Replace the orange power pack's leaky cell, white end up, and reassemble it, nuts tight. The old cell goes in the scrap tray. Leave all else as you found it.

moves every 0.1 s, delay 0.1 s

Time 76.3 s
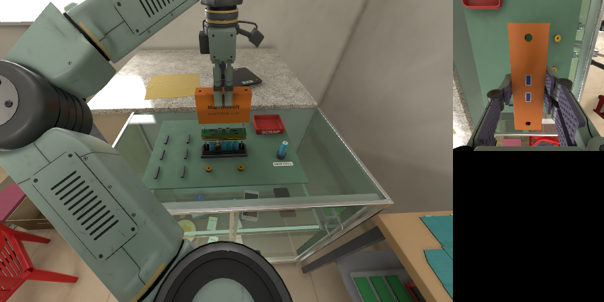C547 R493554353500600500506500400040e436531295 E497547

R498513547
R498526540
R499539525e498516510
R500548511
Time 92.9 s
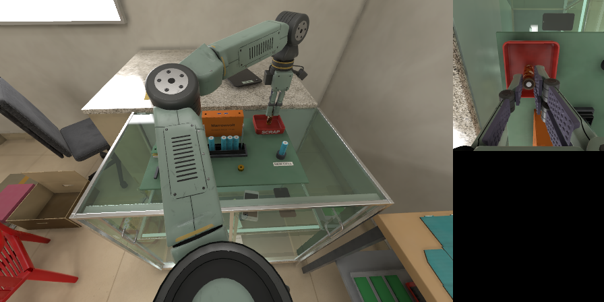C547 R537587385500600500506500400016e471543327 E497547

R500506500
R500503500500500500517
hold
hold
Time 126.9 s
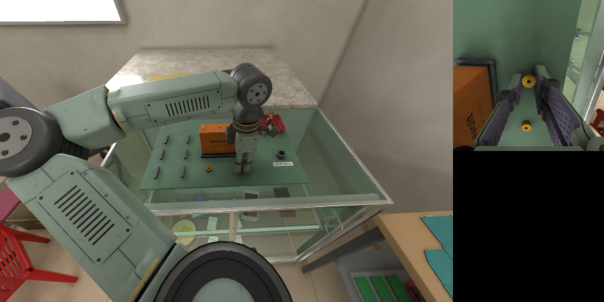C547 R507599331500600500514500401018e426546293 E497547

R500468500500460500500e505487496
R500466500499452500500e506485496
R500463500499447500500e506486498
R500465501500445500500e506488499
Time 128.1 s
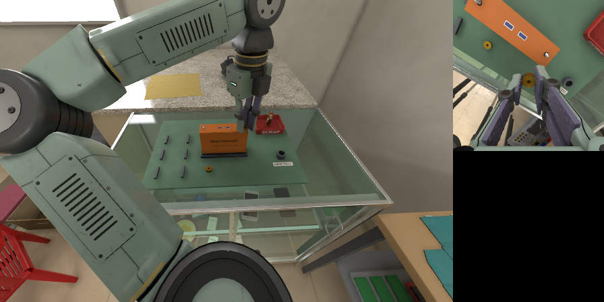C547 R508569341500600500564500577018e434533295 E497547

R502500521500446500500e509497508
R501500517500453500500e507499507
R501501511500461500500e505497503
R500505507500471500500e502496499
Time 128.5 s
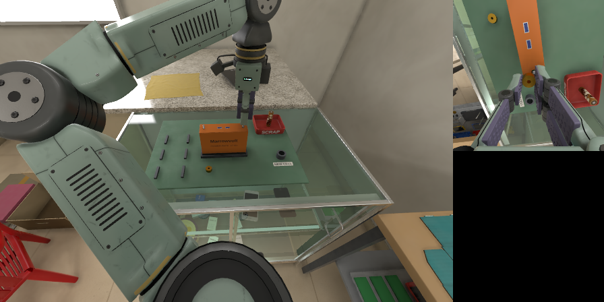C547 R508568348500600499506501600018e437533298 E497547

R500507506501479500500e501495497
R500505503501489500500
hold
R500500500
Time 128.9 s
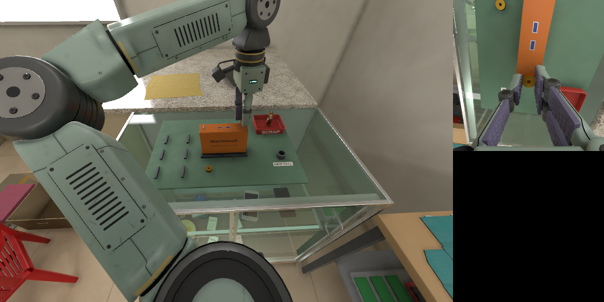C547 R508571350500600500480500598018e438531298 E497547

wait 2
R500502499
R500504498
R500505499
R500506500
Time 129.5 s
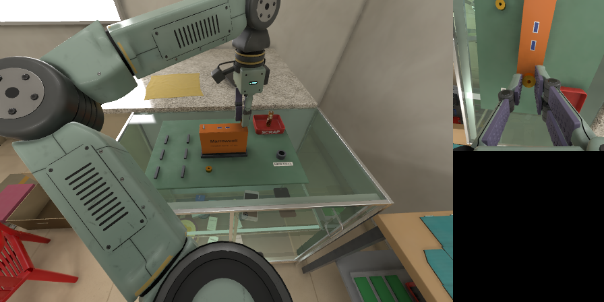C547 R508572350500600500480500598018e437532297 E497547

R500506500
R500505500
hold
hold
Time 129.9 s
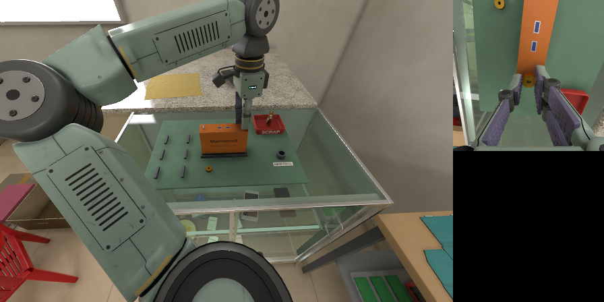C547 R508574350500600500480500598018e437532297 E497547

hold
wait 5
R500500500500523500500
R500500500500546500500
R500500500500556500500
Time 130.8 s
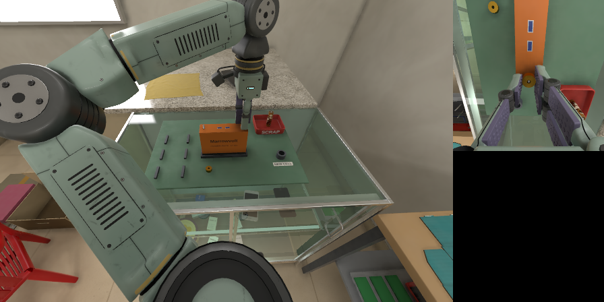C547 R508574350500600500502500600018e437534298 E497547

R501500500500553500500e500525517
R501500500500541500500
R501500500500528500500
R500500500500520500500
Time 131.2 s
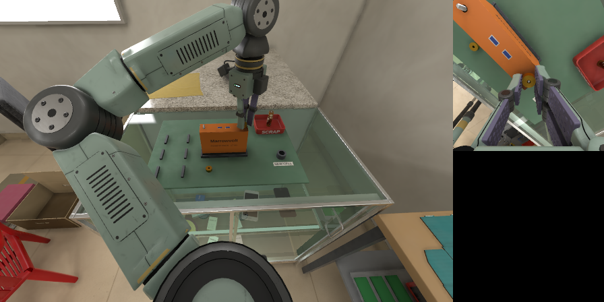C547 R508574350500600500567500575018e436544305 E497547

R500500500500519500500e500501501
R501500500500518500500e500494497
R501500499500521500500
R500500500500534500500e500498499
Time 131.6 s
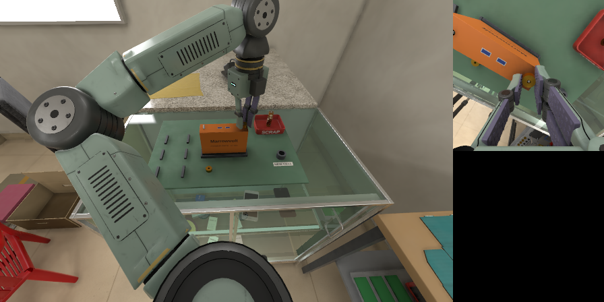C547 R508574350500600500583500556018e436544305 E497547

R500500500500548500500e500500500
R501500500500555500500e500500500
R501500500500556500500e501499500
R501500500500555500500e500501501
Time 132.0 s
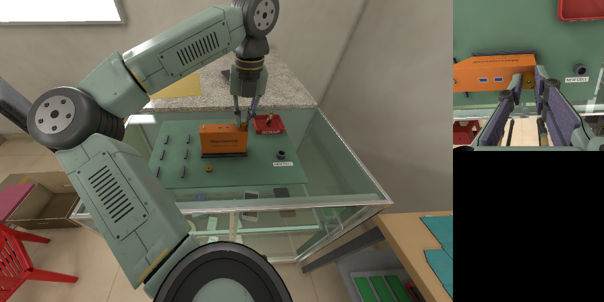C547 R508574350500600500600500490018e436544305 E497547

R500500500500556500500e500500500
R500500500499558500500e500501501
R500500500499557500500e500500500
R500500500500556500500e500499499
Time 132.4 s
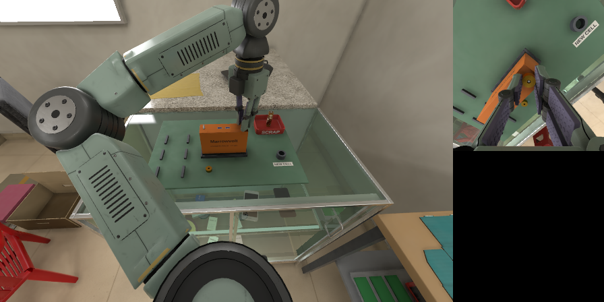C547 R508574350500600500561500421018e436544306 E497547

R500500499500556500500e500502501
R500500499500557500500e500500500
R500500500500556500500e500501500
R500500500500556500500e500501500
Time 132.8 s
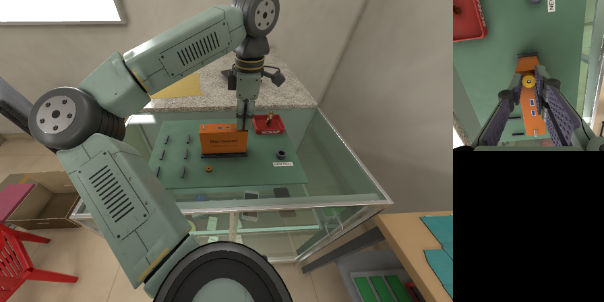C547 R508574350500600500483500401018e436544306 E497547

R500501500500556500500e500500500
R500501500500556500500e500501501
R500500500500557500500e500498499
R500500500500557500500e500501501
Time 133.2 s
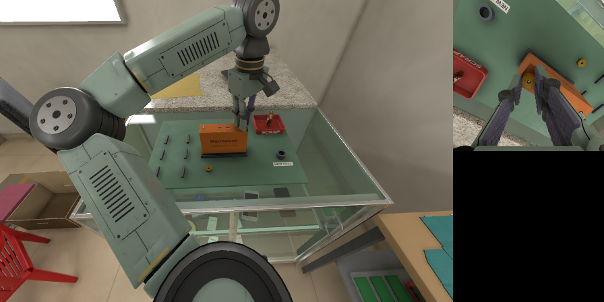C547 R509574350500600500417500444018e436545306 E497547

R500500500500557500500e500500500
R500500500500556500500e499500499
R500500500500556500500e500503501
R500500500500556500500
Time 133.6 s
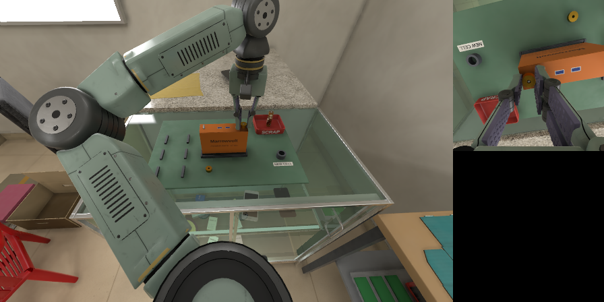C547 R509574350500600500403500524018e436545306 E497547

R500500500500553500500e500506504
R500500500500534500500e499497498
hold
hold
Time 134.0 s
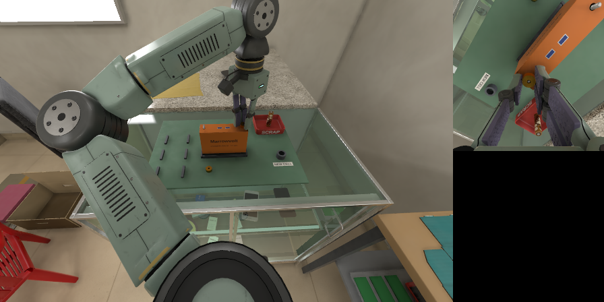C547 R508574350500600500434500575018e436546307 E497547

R500500500500500500500
hold
R500500500500496500509
R500500500500477500500
R500500500500456500500e499479487
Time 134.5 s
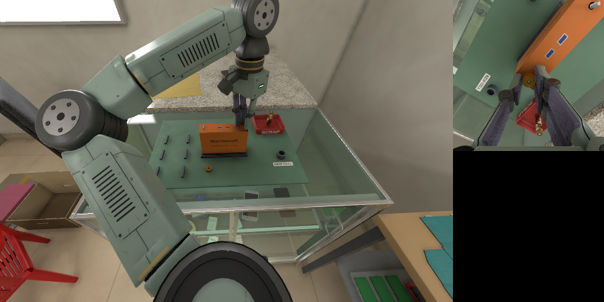C547 R509574350500600500433500574019e436546307 E497547

R500500500500446500500
R500500500500444500500
R500500500500443500500e501489492
R499500500500443500500e500498498
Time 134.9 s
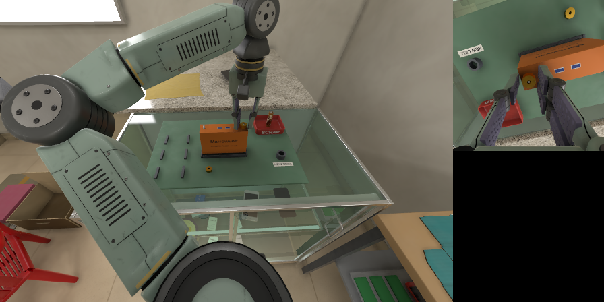C547 R509575350500600500401500512027e436537301 E497547

R500500500500444500500e500501500
R500500500500443500500e500500500
R500500500500444500500e500500500
R500500500500443500500e500497498
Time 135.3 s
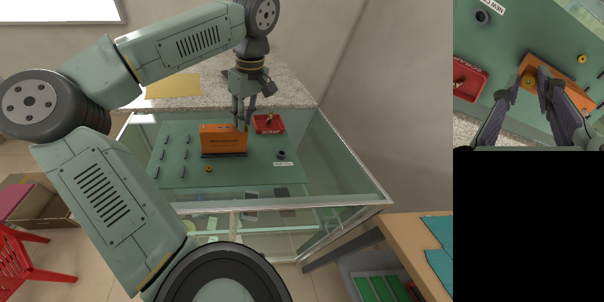C547 R508574350500600500432500427027e437536300 E497547

R500500500500443500500e500499499
R500499500500443500500e499502501
R500500500500444500500e500499499
R500500500500443500500e499500499
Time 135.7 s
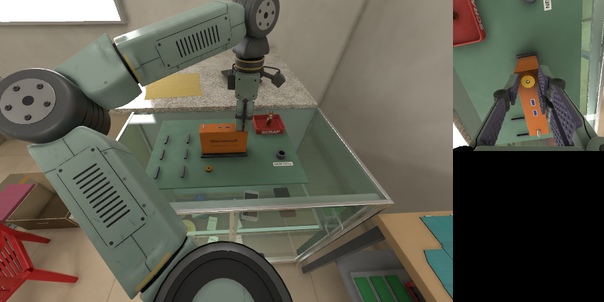C547 R508574350500600500497500400027e437536300 E497547

R500500500500443500500e499503501
R500500501500443500500e500499499
R500500500500444500500e500500500
R500499500500442500500e500501501
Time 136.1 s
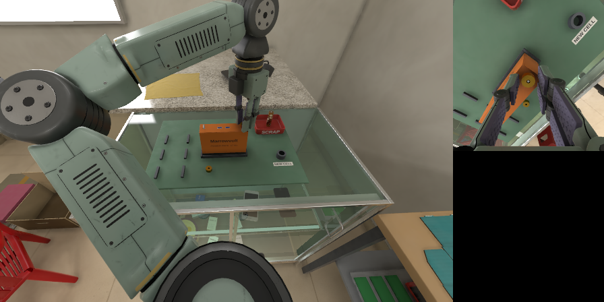C547 R508574350500600499572499430027e437536300 E497547

R500500500500444500500e500498499
R500501500500444501500e500499500
R500500500500444500500e500503502
R500500500500442500500e500499499
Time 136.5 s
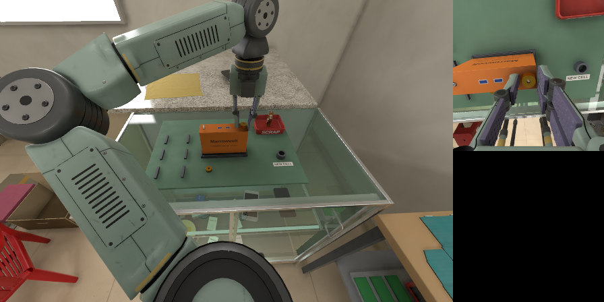C547 R508575350500600500599500516027e436536300 E497547

R500500500500442500500e500499499
R500500500500443500500e500502502
R500500500500443500500e500499499
R500500500500443500488e501499500
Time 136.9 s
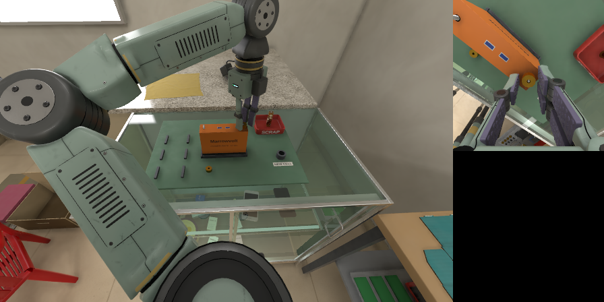C547 R508574350500600500562500578027e436536300 E497547

R500499500500443500500e502493496
R500500500500451500500
R500500500500489500500
R500500500500531500500
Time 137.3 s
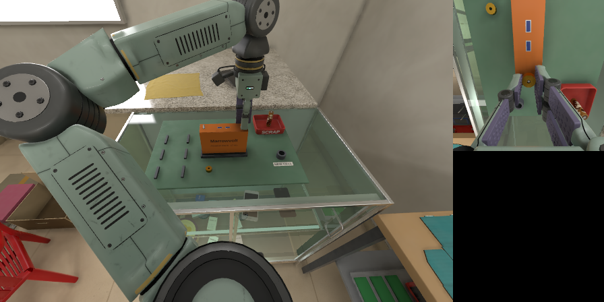C547 R508574350500600500488500599018e437533298 E497547

R500500500500552500500e497527518
R500500500500557500497
R500500500500558500497
R500500500500558500497e500512508
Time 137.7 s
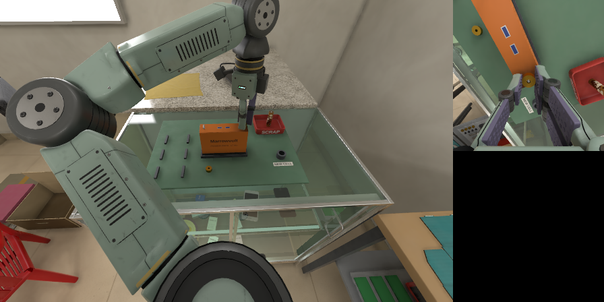C547 R508574350500600500545500589018e436541303 E497547

R500500500500556500497e500505503
R500500500500557500497e500502501
R500500500500556500500e501499500
R500500500500556500497e501501501
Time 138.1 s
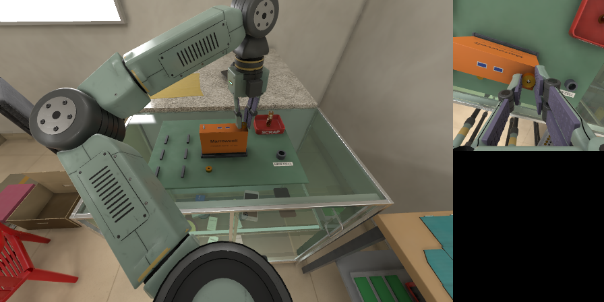C547 R508574350500600500597500525018e436545306 E497547

R500500500500557500497e500500500
R500500500500557500500e500496498
R500500499500557500497e500498499
R500500499500556500497e500498499
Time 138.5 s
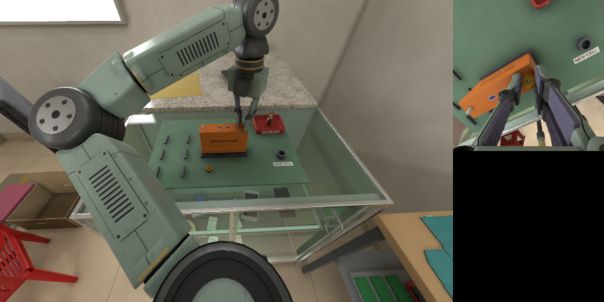C547 R508574350500600500578500438018e436544305 E497547

R500500500500557500500e500501501
R500500500500558500500e500501501
R500500500500558500500e501500500
R500500500500556500500e501502501
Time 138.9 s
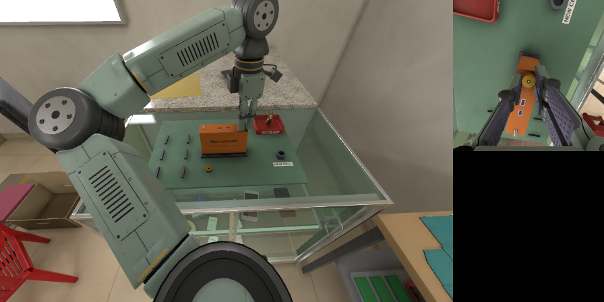C547 R508575350500600500506500400018e436544305 E497547

R500500500500557500500e500500500
R500500500500558500497e500501501
R500500499500557500500e500500500
R500500500500557500497e500499499
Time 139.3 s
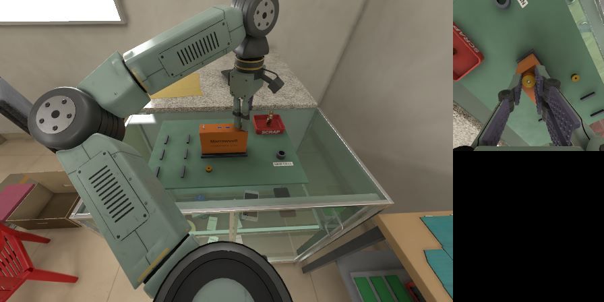C547 R508574350500600500431500428018e436545306 E497547

R500500500500558500497e500501501
R500500500500557500500e500500500
R500500500500557500497e500501501
R500500500500557500497e500500500
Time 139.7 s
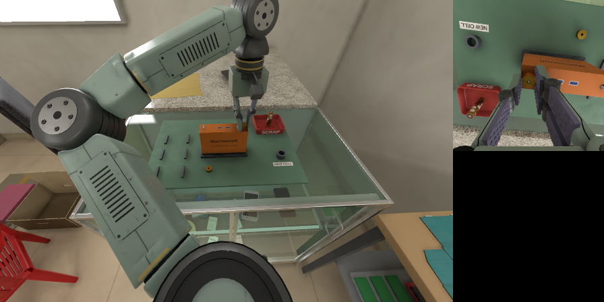C547 R508574350500600500400500492018e436545306 E497547

R500500500500557500497
R500500500500553500497e502516510
R500500500500534500500
R500500500500513500500
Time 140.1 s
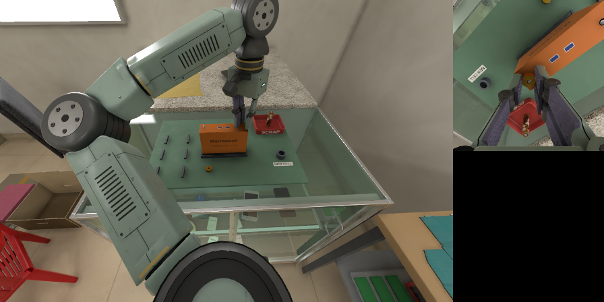C547 R508574350500600500426500567018e437548308 E497547

hold
R500500500500500500497
R500500500500496500509
R500500500500477500500
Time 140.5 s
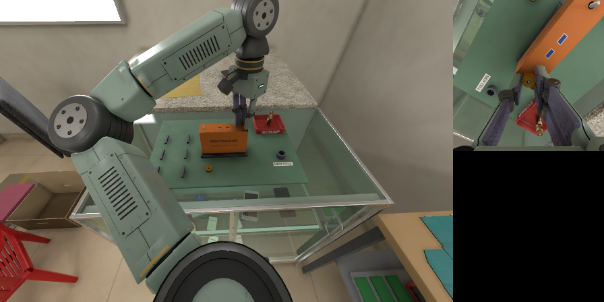C547 R508574350500600500434500575018e437549309 E497547

R500500500500456500500
R500500500500445500500
R500500500500443500500e499474483
R500500500500443500500
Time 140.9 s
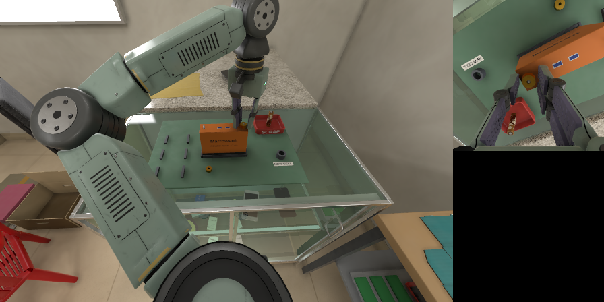C547 R509574350500600500405500532027e436544305 E497547

R500499500500443500500e501482488
R500499500500443500500e500493495
R500500500500444500500e499500499
R500500500500443500500e499501500
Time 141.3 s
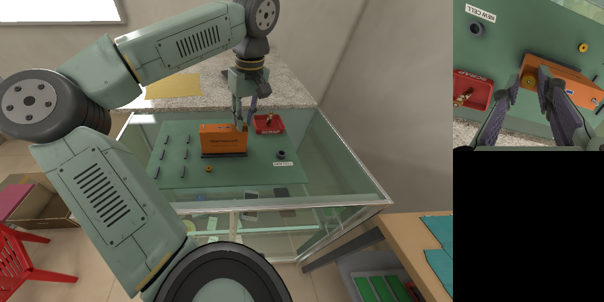C547 R508574350500600500413500451027e437536300 E497547

R500500500500442500500e499500499
R500500500500444500500e499501500
R500500500500444500500e500501500
R500500500500444500500e500500500
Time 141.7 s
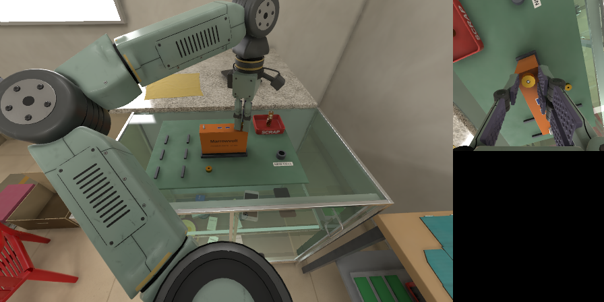C547 R508574350500600500478500402027e436536300 E497547

R500500500500443500500e500500500
R500500500500443500500e500501501
R500500500500444500500e500500500
R500500500500444500500e500500500
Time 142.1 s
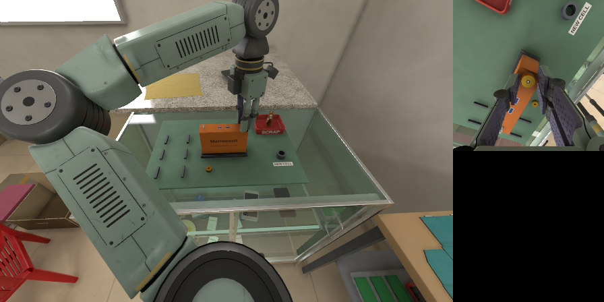C547 R508574350500600500565500424027e436536300 E497547

R500500500500442500500e500500500
R500500500500443500500e500500500
R500500500500443500500e500500500
R500500500500443500500e500501500
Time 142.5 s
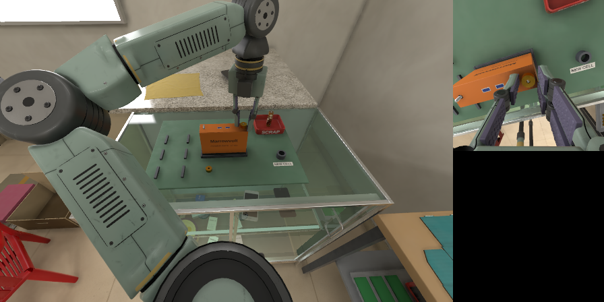C547 R508574350500600500599500486027e436536300 E497547

R500500500500442500500e500500500
R500500500500444500500e500500501
R500500500500443500500e500500501
R500500500500443500500e501497498
